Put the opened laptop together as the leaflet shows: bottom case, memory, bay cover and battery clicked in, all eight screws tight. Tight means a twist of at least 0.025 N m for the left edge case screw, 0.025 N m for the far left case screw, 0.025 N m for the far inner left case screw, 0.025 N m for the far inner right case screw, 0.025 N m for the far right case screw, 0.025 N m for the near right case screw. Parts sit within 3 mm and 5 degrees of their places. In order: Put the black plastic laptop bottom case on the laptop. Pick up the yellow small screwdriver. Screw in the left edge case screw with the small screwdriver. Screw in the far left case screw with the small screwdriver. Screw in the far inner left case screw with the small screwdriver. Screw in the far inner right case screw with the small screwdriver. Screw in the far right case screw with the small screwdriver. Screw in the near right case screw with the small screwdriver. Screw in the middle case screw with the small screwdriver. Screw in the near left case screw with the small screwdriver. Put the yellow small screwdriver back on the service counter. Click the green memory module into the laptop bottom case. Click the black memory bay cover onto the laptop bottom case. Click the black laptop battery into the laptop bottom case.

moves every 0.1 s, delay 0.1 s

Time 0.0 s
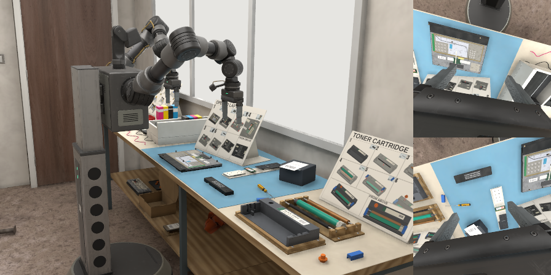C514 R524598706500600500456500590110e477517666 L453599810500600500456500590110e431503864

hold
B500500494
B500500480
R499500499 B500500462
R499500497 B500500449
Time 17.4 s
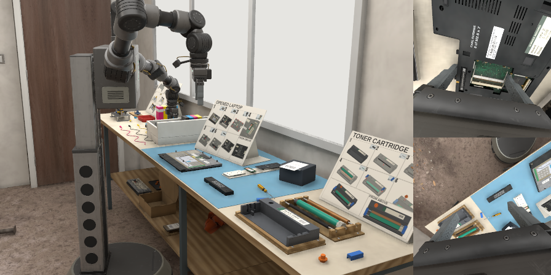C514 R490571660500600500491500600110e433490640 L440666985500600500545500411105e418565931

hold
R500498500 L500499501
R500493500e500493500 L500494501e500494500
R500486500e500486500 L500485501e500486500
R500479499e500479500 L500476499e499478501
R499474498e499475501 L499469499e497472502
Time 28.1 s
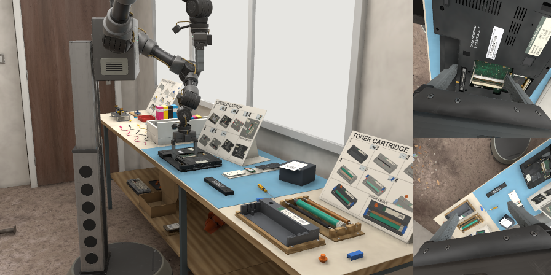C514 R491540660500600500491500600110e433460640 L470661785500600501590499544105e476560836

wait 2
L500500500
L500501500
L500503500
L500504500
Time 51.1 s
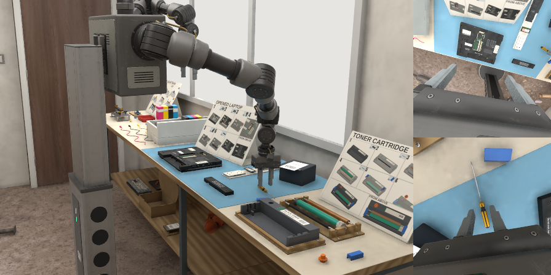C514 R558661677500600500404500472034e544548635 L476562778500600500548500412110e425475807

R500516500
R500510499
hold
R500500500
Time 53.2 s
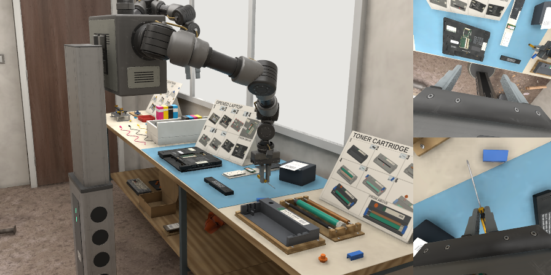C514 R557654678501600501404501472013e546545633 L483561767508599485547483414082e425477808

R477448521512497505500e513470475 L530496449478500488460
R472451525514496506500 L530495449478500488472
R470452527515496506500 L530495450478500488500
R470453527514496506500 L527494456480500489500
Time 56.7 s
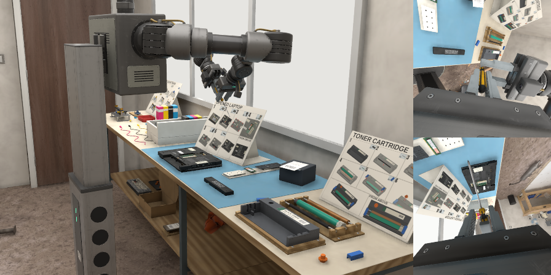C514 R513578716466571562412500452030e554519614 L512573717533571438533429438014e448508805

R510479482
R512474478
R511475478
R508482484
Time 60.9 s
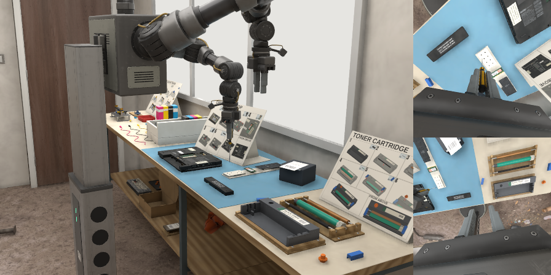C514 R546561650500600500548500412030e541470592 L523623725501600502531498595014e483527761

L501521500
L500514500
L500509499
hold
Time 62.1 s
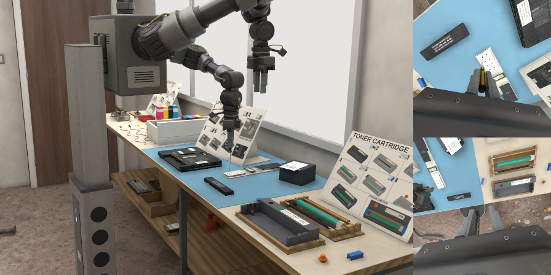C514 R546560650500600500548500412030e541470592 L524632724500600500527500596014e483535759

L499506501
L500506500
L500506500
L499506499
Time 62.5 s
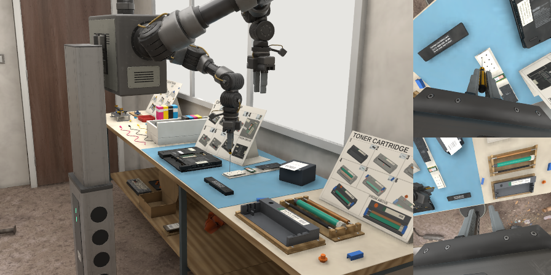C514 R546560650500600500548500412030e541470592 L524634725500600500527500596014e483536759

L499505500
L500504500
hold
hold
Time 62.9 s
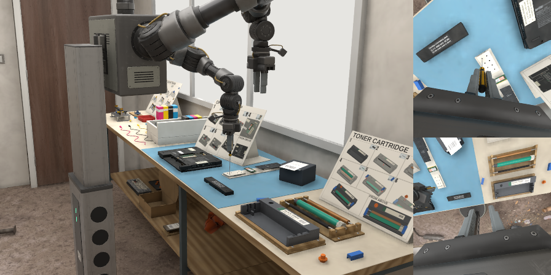C514 R546560650500600500548500412030e541470592 L524636725500600500527500596014e482537758

hold
L500500500
L500501500
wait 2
L500498500
L500496500
L500492500
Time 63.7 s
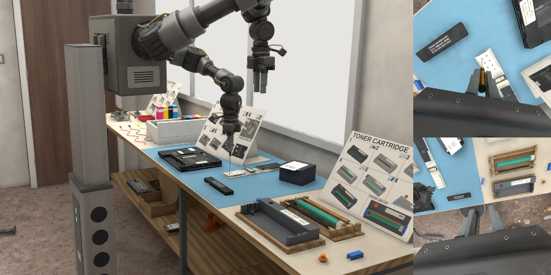C514 R546560650500600500548500412030e541470592 L524636725500600500527500596014e482537758

L500490500
L500490500
L499492500
L499495500
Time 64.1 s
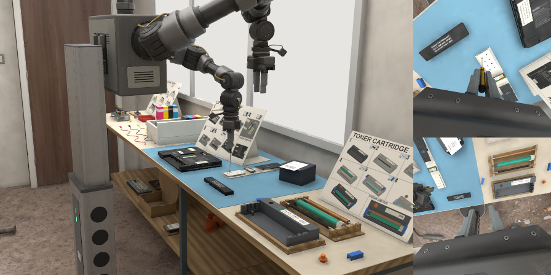C514 R546560650500600500548500412030e541470592 L524632725500600500527500596014e483535759

hold
hold
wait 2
L499496502
L497492504500499500500
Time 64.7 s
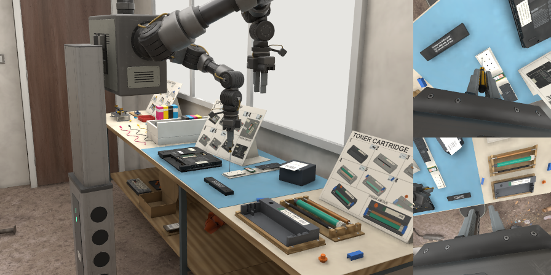C514 R546560650500600500548500412030e541470592 L524631725500600500527500596014e483535760

L493488510500497500500e496489515
L488487516500495500500
L481486524500493500500
L477486531500492500500
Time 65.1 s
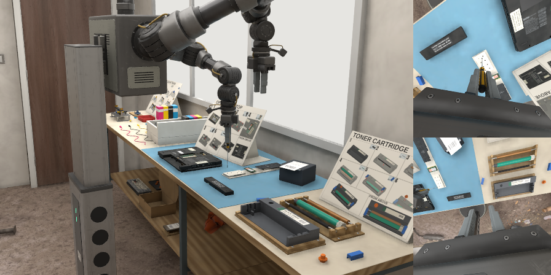C514 R546561650500600500548500412030e541470592 L520627729500600500522500597014e481531765

L472489538500490500500
L469493542500488500500
L467496545500487501500e468494543
L466498545500486501500
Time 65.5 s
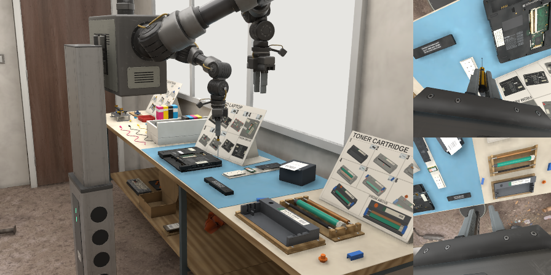C514 R546560650500600500548500412030e541470592 L509623745501600500508500600014e471529782

L466499545500486501500
L466500545500486500500
L467500546500487500500
L467500545500487500500e457497531
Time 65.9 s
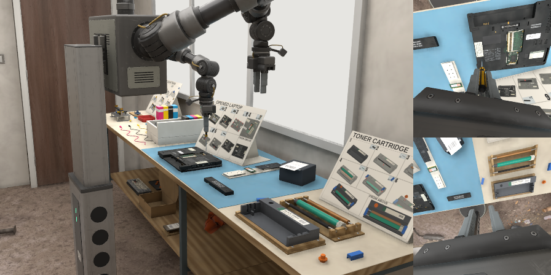C514 R546560650500600500548500412030e541470592 L495622763500600500488500599014e456528798

L466500545500487500500e457494528
L466500545500486500500
L467500545500486500500
L467500545500487500500
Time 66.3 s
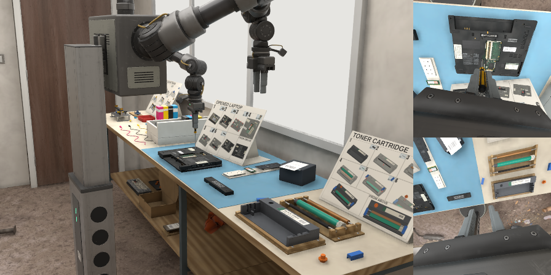C514 R546560650500600500548500412030e541470592 L482622782501600500469500595014e438526810

L468501544500487500500
L469502543500487500500e459494513
L470503540500489500500
L473505537500491500500
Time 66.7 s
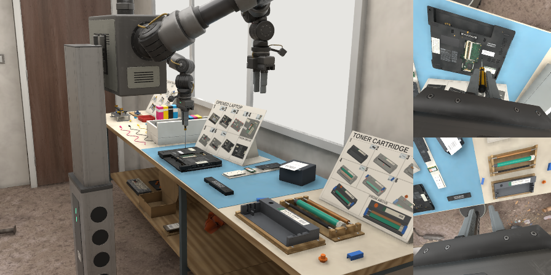C514 R546560650500600500548500412030e541470592 L469623799501600500453500588014e420525817

L477507531500494500500
L481509526500496501500
L485509520
L489508515501499500500
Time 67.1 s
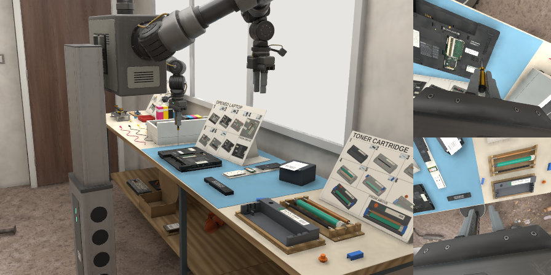C514 R546560650500600500548500412030e541470592 L460626812500600499446500584014e409525819

L493506510
L496504506
L498502502
hold
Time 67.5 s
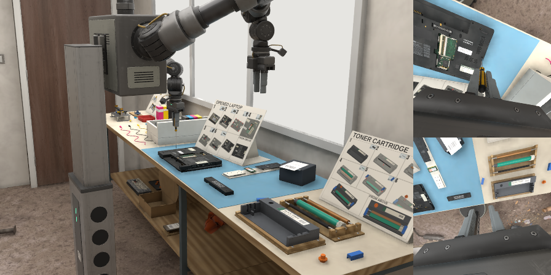C514 R546560650500600500548500412030e541470592 L457628815500600500445500584014e406526819

hold
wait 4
L500501499
L500502498
L500502498
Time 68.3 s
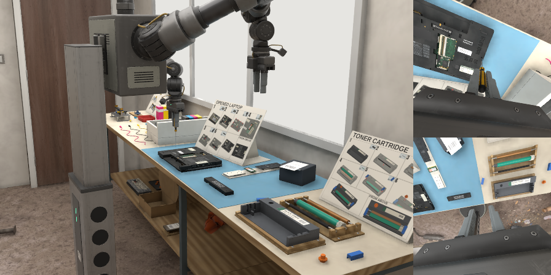C514 R546560650500600500548500412030e541470592 L457629815500600500445500584014e406526819

L500502499
hold
L500501500
hold
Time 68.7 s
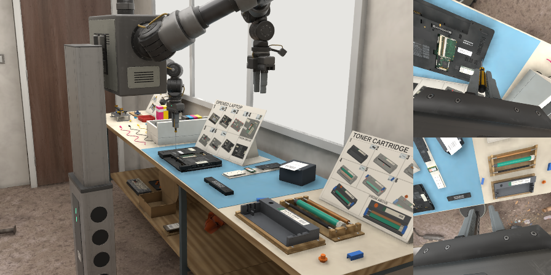C514 R546560650500600500548500412030e541470592 L457630815500600500445500584014e406527819

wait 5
L499501500
hold
L500501500
hold
L500501499
hold
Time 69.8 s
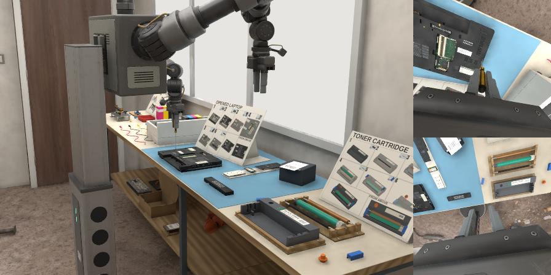C514 R546560650500600500548500412030e541470592 L457630815500600500445500584014e406527819

hold
L500500500
hold
hold
hold
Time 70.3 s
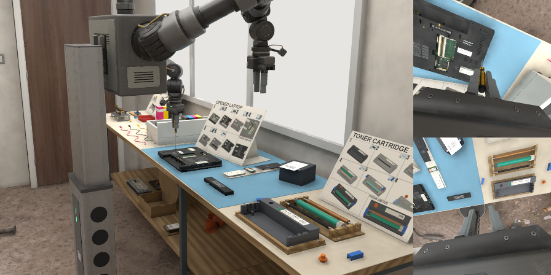C514 R546560650500600500548500412030e541470592 L457630815500600500445500584014e406527819

hold
L501500500
L501501500
hold
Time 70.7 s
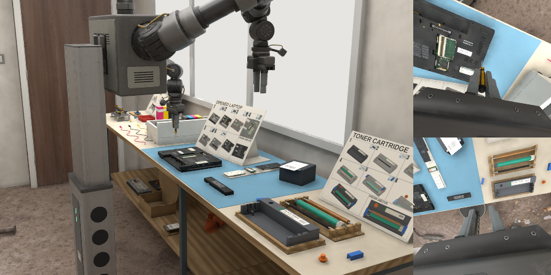C514 R546560650500600500548500412030e541470592 L457631815500600500445500584014e406528819

hold
hold
L499500499
L499501499
L500502501499511500500
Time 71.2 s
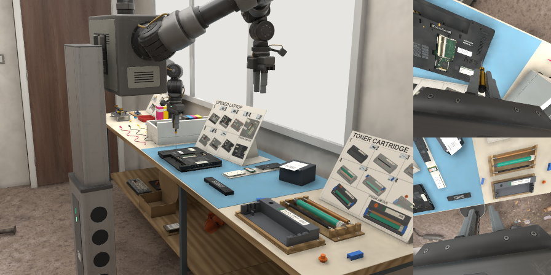C514 R546560650500600500548500412030e541470592 L457631815500600500445500584014e406528819

L500502501499531500500
L500503500500547500500
L500502499500553500500
L500502499500553500500
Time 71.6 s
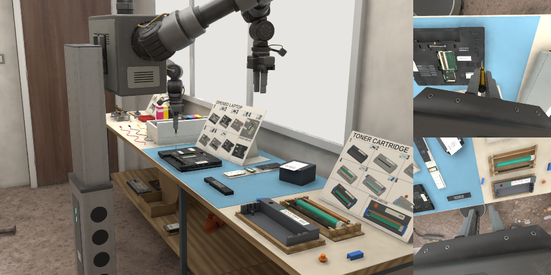C514 R546560650500600500548500412030e541470592 L457631815500600500488500599014e407527819

L500502499500553500500
L500502499500554500500
L499502499500554500500
L499502499500553500500
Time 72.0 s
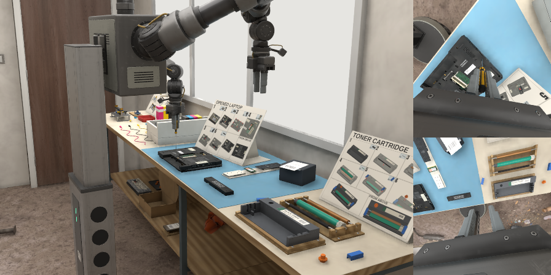C514 R546560650500600500548500412030e541470592 L457631815500600500559500581014e408526819

L499502499500553500500
L499502499500554500500
L499502499500554500500
L500502500499554501500
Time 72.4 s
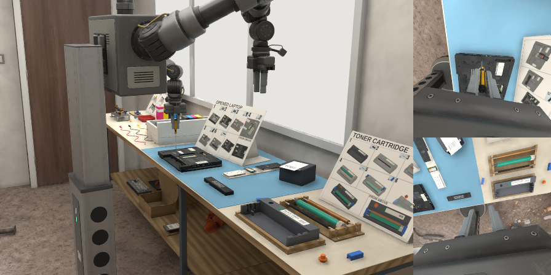C514 R546560650500600500548500412030e541470592 L457631814500600501598499520014e408525819

L500502500499554501500
L499502499500554500500
L499502499500554500500
L499502500499554500500
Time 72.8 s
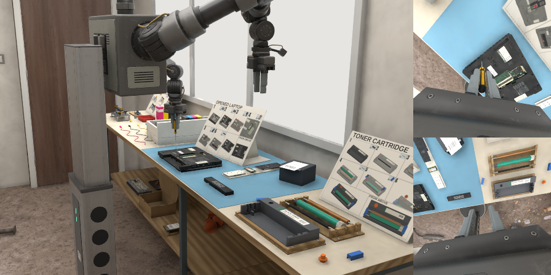C514 R546560650500600500548500412030e541470592 L457631814500600501585500448014e410523819

L499502500499553500500
L499502500499554500500
L499502501499554500500
L499502501499554500500
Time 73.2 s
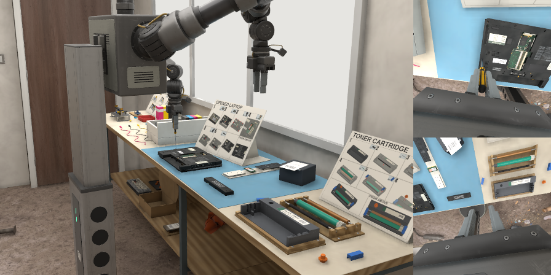C514 R546560650500600500548500412030e541470592 L457631815500600500527500404014e410521819

L499502499500554500500
L500502500500554500500
L501502499500554501500
L501502499500554501500
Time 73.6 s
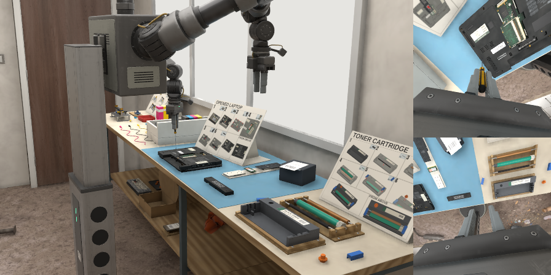C514 R546560650500600500548500412030e541470592 L457631815501600500455500411014e412519819

L500502499500546500500
L500502500499527500500
hold
hold
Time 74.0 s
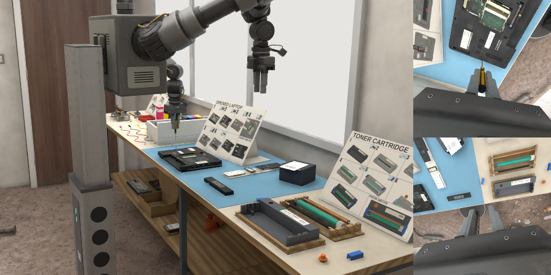C514 R546560650500600500548500412030e541470592 L457631815500600501416500445014e414517819

hold
hold
hold
L500501500
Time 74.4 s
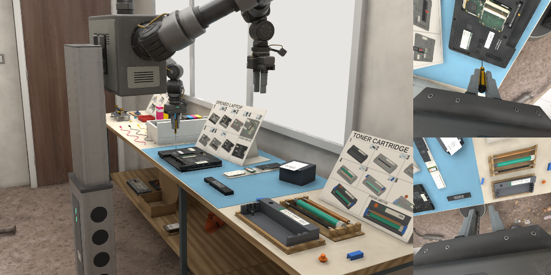C514 R546560650500600500548500412030e541470592 L457631815500600500416500445014e414517819

L500499501499496500500
L500499500499476500500e488513501
L499499499500454500500
L499499500500442500500
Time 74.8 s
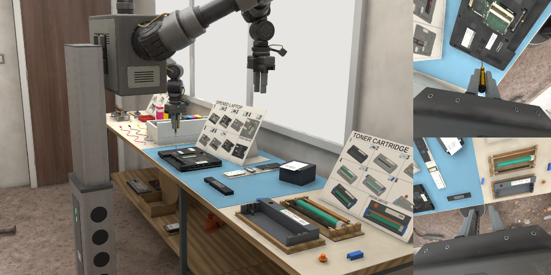C514 R546560650500600500548500412030e541470592 L457631815500600500430499429014e412519819

L500499500500440500500
L500500500500439500500
L500500499500439500500
L500500499500439500500
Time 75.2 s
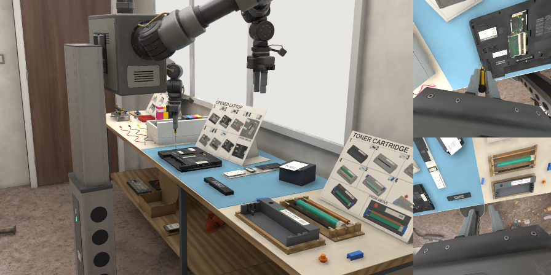C514 R546560650500600500548500412030e541470592 L457631815500600500507500400014e408524819

L500500499500440500500e498505500
L499500499500439500500
L500500499500438500500
L501500500500439500500
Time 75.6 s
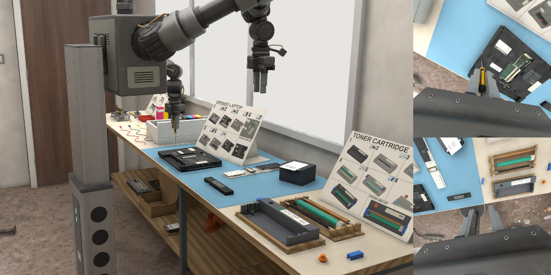C514 R546560650500600500548500412030e541470592 L457631814501600500580499440014e407526819

L502500500500439501500
L501500499500440500500e501505499
L501500499500439500500
L501499500500439500500
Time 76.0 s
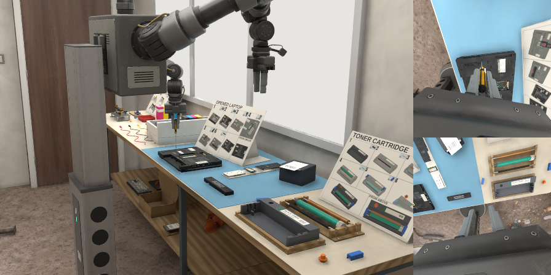C514 R546560650500600500548500412030e541470592 L457631814500600500598500521014e406529819

L500500502499438500500
L499500502499439500500
L500500500500439500500e498503500
L500500500500439500500
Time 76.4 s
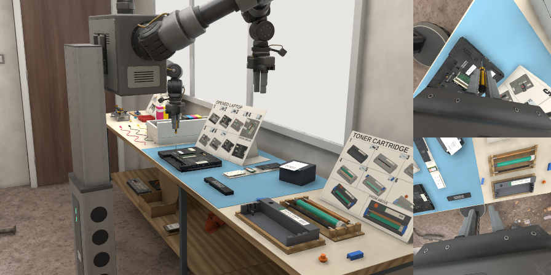C514 R546560650500600500548500412030e541470592 L457631815500600500549500587014e404532818

L500500500500438500500
L500500500500438500500
L499501499500443500500
L500503500500463500500
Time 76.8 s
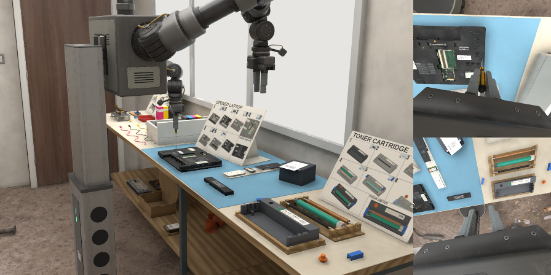C514 R546560650500600500548500412030e541470592 L457631815500600500466500594014e403534818

L500504501499488500500
L500504501499521500500e503497500
L500504499500546500500e503494501
L500504499500558500500
